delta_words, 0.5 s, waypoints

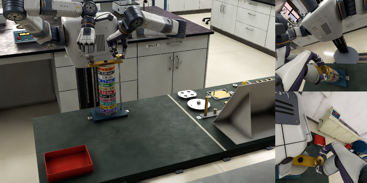R -217 485 1363, 0 100 0, -4 0 -100, 28, tips 15 24 124, 24 67 125, 7 68 125, -10 42 56, -22 42 51. L -94 485 1409, 0 100 0, 79 0 -61, 28, tips 17 -24 125, 24 -66 126, 7 -67 126, -10 -41 57, -22 -42 51. Base. Camera 800, 0 43 90, 100 1 0

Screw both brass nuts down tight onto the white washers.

R down 1 ccw 47 open 11t500495500i500507500m500506500r500498508l501498504 L left 1 near 1 ccw 46 open 12t499504499i500492500m500494500r500501507l501503506 B500500500
